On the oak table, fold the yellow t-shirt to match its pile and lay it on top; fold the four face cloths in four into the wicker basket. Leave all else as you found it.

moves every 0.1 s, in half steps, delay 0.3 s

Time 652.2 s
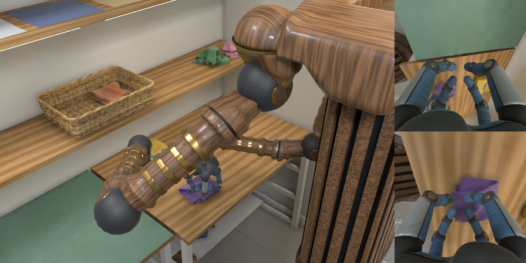C533 R498780566494600506498494600034t500473679i527500679m500527679r473500679e604708539 L435749532485594531401485496034t500527679i526500679m500473679r474500679e449656410

R480500522 B484500501
R478498524 B484500500
R478498524 B484500500
R478498524 B483500500
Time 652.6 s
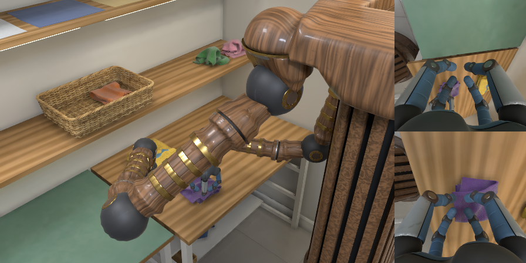C533 R497780566494600506498494600034t500473679i527500679m500527679r473500679e603707535 L440749527485594531401485496034t500527679i526500679m500473679r474500679e454656405

R478498522 B483500500
R480498522 B483500500
R480496522 B484500500
R480498522 B484500500
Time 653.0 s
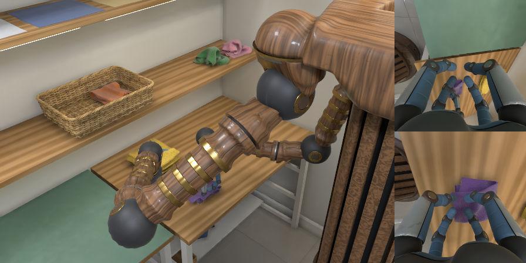C533 R497780566494600506498494600034t500473679i527500679m500527679r473500679e602705532 L445749522485594531401485496034t500527679i526500679m500473679r474500679e459656400

R478498522 B485500500
R480498522 B485500500
R482498520 B486500500
R484498518 B486500500
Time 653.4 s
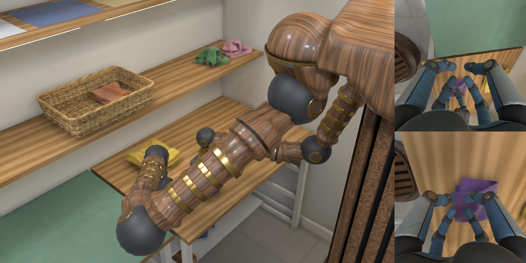C533 R497780566494600506498494600034t500473679i527500679m500527679r473500679e601703529 L450749517485594531401485496034t500527679i526500679m500473679r474500679e465656395

R484496518 B487500500
R486498516 B488500500
R486498516 B489500500
R488498514 B490500501
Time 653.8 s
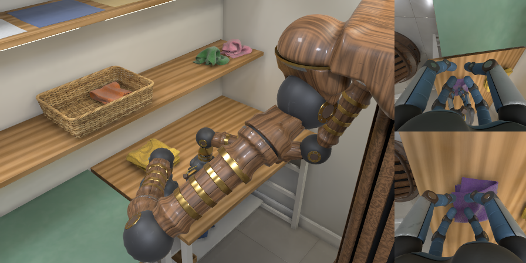C533 R497780566494600506498494600034t500473679i527500679m500527679r473500679e600701526 L455749513485594531401485496034t500527679i526500679m500473679r474500679e469656390

R490498512 B491500501
R492498510 B493500500
R494498510 B494500499
R496498508 B495500500
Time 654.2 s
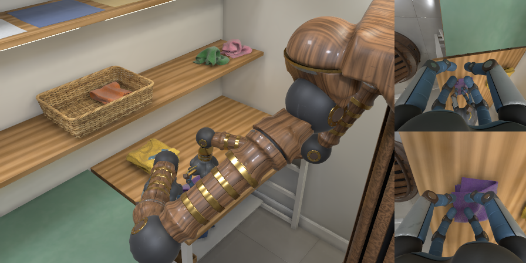C533 R497780566494600506498494600034t500473679i527500679m500527679r473500679e599699525 L458749509485594531401485496034t500527679i526500679m500473679r474500679e473656387

R496498506 B495500500
hold
R500498502 B498500500
hold
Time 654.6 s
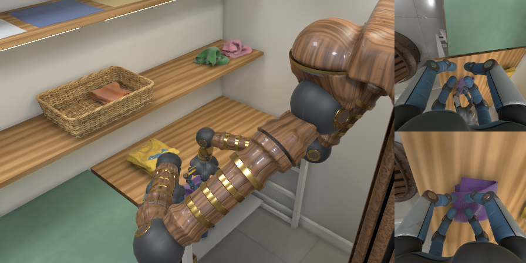C533 R497780566494600506498494600034t500473679i527500679m500527679r473500679e598698524 L460749507485594531401485496034t500527679i526500679m500473679r474500679e475656385

hold
hold
R502504500
R504510500498500500500
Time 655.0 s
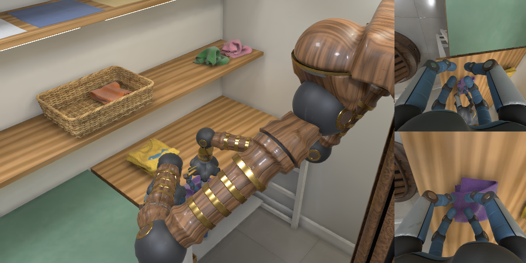C533 R497780566494600506498493600034t500473679i527500679m500527679r473500679e598698523 L461749506485594531401485496034t500527679i526500679m500473679r474500679e476656384

R504514502498500498500
R504516502498500498500
R502516502498500498500
R502518502
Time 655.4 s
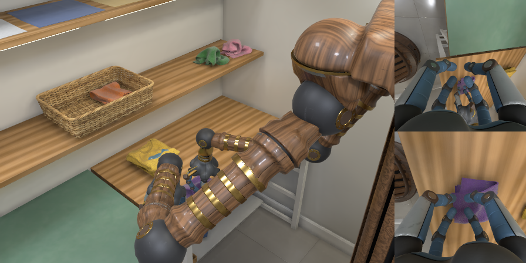C533 R497782566494600506498494600034t500473679i527500679m500527679r473500679e598698524 L461749506485594531401485496034t500527679i526500679m500473679r474500679e476656384

R502514502498500500500
R504510502
R504504500
hold
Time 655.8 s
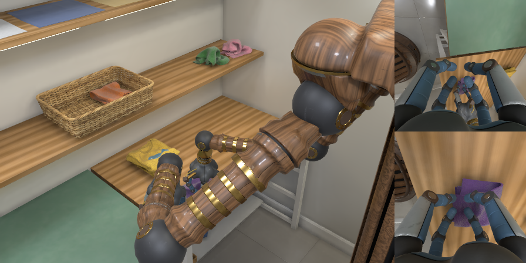C533 R497786567496600504498495600034t500473679i527500679m500527679r473500679e596696525 L461749506485594531401485496034t500527679i526500679m500473679r474500679e476656384

R502500500
hold
hold
hold
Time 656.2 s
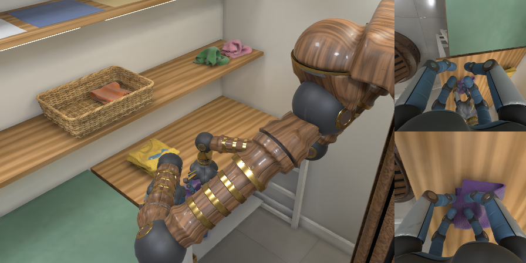C533 R497787567496600504498496600034t500473679i527500679m500527679r473500679e596696525 L461749506485594531401485496034t500527679i526500679m500473679r474500679e476656384

R504498500
Rt500505500i495500500m500496500r504500500
hold
Rt500505500i494500500m500495500r504500500
Rt500505500i494500500m500495500r505500500
Rt500505500i494500499m500495500r505500500
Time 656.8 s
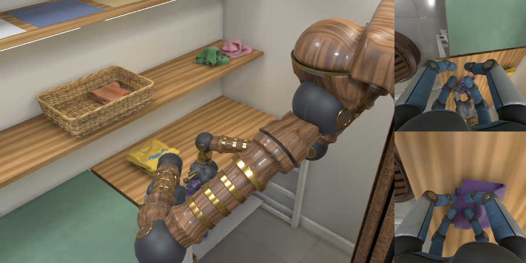C533 R497787567496600504498496600033t500474679i527500679m500526679r474500679e596696525 L461749506485594531401485496034t500527679i526500679m500473679r474500679e476656384

Rt500505500i493500499m500495500r505500500
Rt500506500i493500500m500494500r505500500
Rt500506500i494500500m500494500r506500500
Rt500506499i493500499m500493499r506500499
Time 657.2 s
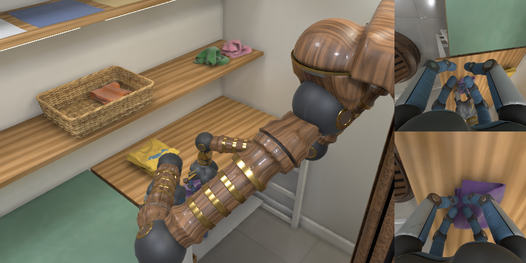C533 R497787567496600504498496600021t500481679i520500680m500521679r479500679e596696525 L461749506485594531401485496034t500527679i526500679m500473679r474500679e476656384

Rt500506499i492500498m500492498r507500499
Rt500506500i493500499m500492499r507500499
Rt500505500i493500499m500492499r506500499
Rt500506499i491500500m500492498r507500499
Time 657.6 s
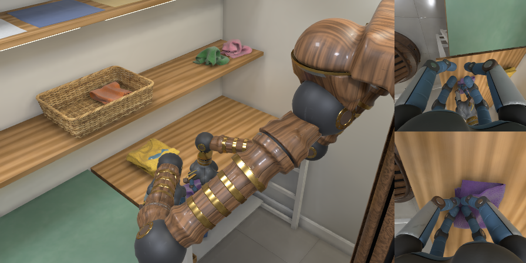C533 R497787567496600504498496600010t500487679i514500680m500517680r484500680e595696525 L461749506485594531401485496034t500527679i526500679m500473679r474500679e476656384

Rt500508499i490500499m500490499r508500499
Rt500508499m500490499r509500500
Rr510500499
Rt500514493i482499491m501484491r516500490
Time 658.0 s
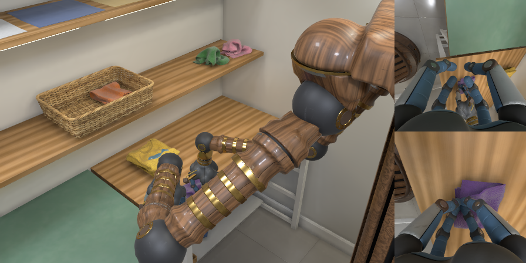C533 R497787567496600504498496600001t500491681i512501682m500512681r488500680e595696525 L461749506485594531401485496034t500527679i526500679m500473679r474500679e476656384

Rt500527484i462499477m501465477r534500475
Rt500539474i446500460m501450461r548500458
Rt500540472i443499455m501447457r550500456
Rm501448457
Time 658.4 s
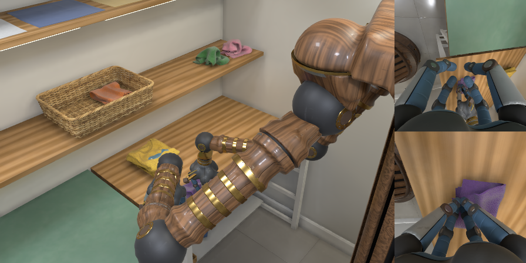C533 R497787567496600504498496600000t500491683i511500684m499510684r489500684e596696525 L461749506485594531401485496034t500527679i526500679m500473679r474500679e476656384

hold
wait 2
R502502500
hold
hold
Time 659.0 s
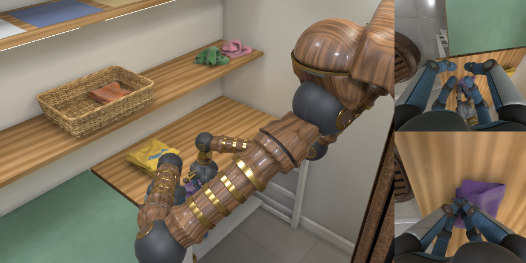C533 R497787567496600504498496600000t500493682i510501684m499508683r489500682e595696525 L461749506485594531401485496034t500527679i526500679m500473679r474500679e476656384

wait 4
R502502502
hold
hold
R504500500
hold
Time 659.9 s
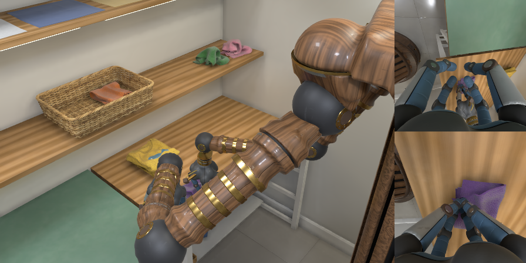C533 R497788567496600504498496600000t500493682i510501684m499508683r489500682e595696525 L461749506485594531401485496034t500527679i526500679m500473679r474500679e476656384

hold
R504492500500498500500
R504480502502494500500
R502472502502492500500
R502466502502492500500
R502468502500492500500
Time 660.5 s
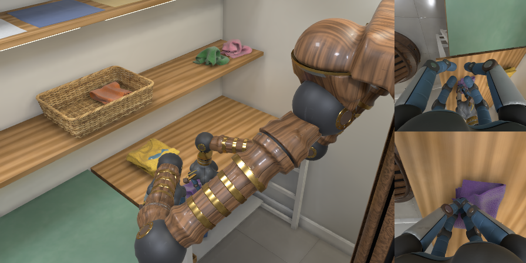C533 R497787567496600504498496600000t500493682i510501684m499508683r489500682e596696525 L461749506485594531401485496034t500527679i526500679m500473679r474500679e476656384

R502476502500494500500
R502486500
Rt500502498i495499497m501498496r505500497
R504498500t500501497i496499495
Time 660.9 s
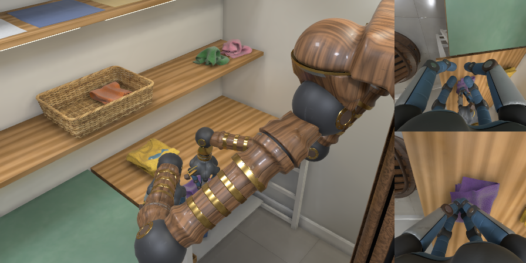C533 R497781567495600505491495600000t500493682i510501684m499508683r489500682e597697525 L461749506485594531401485496034t500527679i526500679m500473679r474500679e476656384

Rm501497496
hold
Rt500506496i489499494m500491495r511500494
Rt500509495i485499492m500487493r514500492
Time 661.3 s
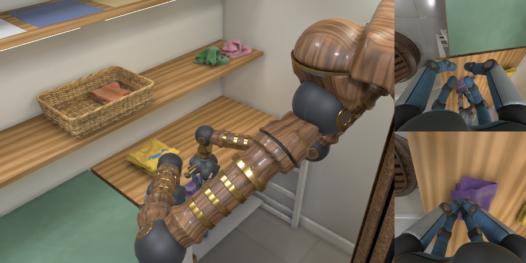C533 R497779567495600505490495599000t500491682i512501684m499511682r487500683e597697525 L461749506485594531401485496034t500527679i526500679m500473679r474500679e476656384

Rt500507496i488499494m500490495r512500494
R504498500t500504498i492499496m500494497r508501496
Rm501494497
Rr508501496
Rr507501496
Rt500504497
Ri492499495
Ri491499495m501494496r508501496
Rt500505497i490499494m501492495r509501495
hold
R500496502t500501498i494499496m501497497r505502496 L508502502504500502500
